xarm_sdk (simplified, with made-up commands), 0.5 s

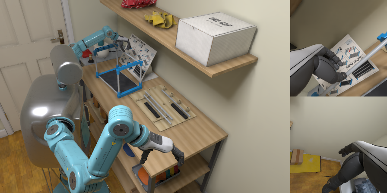R 438 -514 512, 9 -1 -100, 98 -17 9, 96, tips 15 -12 123, 21 106 124, 4 106 125. L 433 700 299, 17 8 -98, -87 -45 -19, 20, tips 15 -29 124, 21 -64 125, 4 -64 125. Base. Camera 297 -938 1122, 15 77 -62, 99 -16 4
right.set_servo_cartesian([438.1, -514.4, 512.4, 175.0, -0.2, 80.3])
right.set_gripper_position(850)
right.move_thumb(15.0, -12.0, 123.1)
right.move_index(21.2, 105.6, 124.3)
right.move_middle(4.0, 106.3, 125.3)
left.set_servo_cartesian([433.0, 699.6, 298.9, -169.2, -0.4, -62.6])
left.set_gripper_position(174)
left.move_thumb(14.9, -29.4, 124.1)
left.move_index(20.8, -63.9, 125.0)
left.move_middle(3.9, -64.2, 125.3)
base.move(0.0, 0.0, 0.0)

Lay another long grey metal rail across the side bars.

right.set_servo_cartesian([438.4, -514.4, 512.3, 175.0, -0.2, 80.3])
left.set_servo_cartesian([475.0, 609.8, 323.2, -174.4, 0.0, -65.4])
left.set_gripper_position(173)
left.move_thumb(14.8, -29.6, 124.1)
left.move_index(20.8, -64.5, 125.1)
left.move_middle(3.9, -64.7, 124.9)
base.move(0.2, 0.1, 0.0)
